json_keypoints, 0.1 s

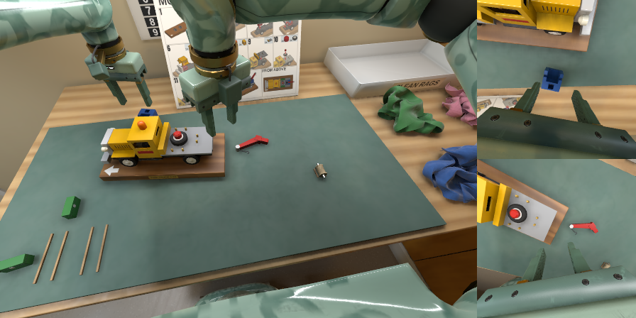R 456 -28 151, 0 0 -100, 52 -85 0, 44. L 644 190 92, 0 1 -100, 25 97 0, 62. Base. Head -10 55. Camera 165 -13 435, 57 -10 -82, -17 -98 0
{"right": {"points": [455.3, -28.0, 271.0, 439.1, -1.0, 150.9, 472.3, -55.4, 151.1]}, "left": {"points": [644.1, 189.6, 212.3, 654.3, 230.0, 92.5, 633.4, 150.5, 92.1]}, "base": [0.0, 0.0, 0.000], "head": [-0.174, 0.958]}

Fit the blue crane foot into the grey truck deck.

{"right": {"points": [443.9, -70.3, 270.5, 437.6, -38.8, 150.6, 448.9, -101.5, 150.5]}, "left": {"points": [644.3, 180.1, 191.9, 654.8, 220.1, 72.0, 634.0, 140.5, 71.9]}}
